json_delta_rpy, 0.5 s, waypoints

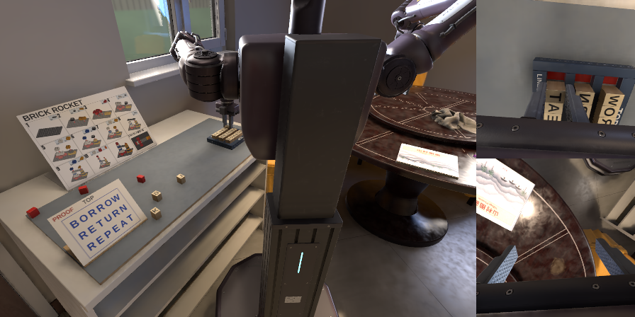R 399 -467 279, 0 0 -100, 0 100 0, 110. L 596 188 52, 0 0 -100, -58 -82 0, 25. Base. Camera -552 161 582, 84 -2 -53, -3 -100 -1

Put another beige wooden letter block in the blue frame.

{"right": {"position": {"x": 0.0, "y": -0.1, "z": -0.1}}, "left": {"position": {"x": -1.9, "y": 0.3, "z": -5.8}, "grip": 0.36}, "base": {"forward": 0.1, "left": -0.1, "turn_left": 0.0}}
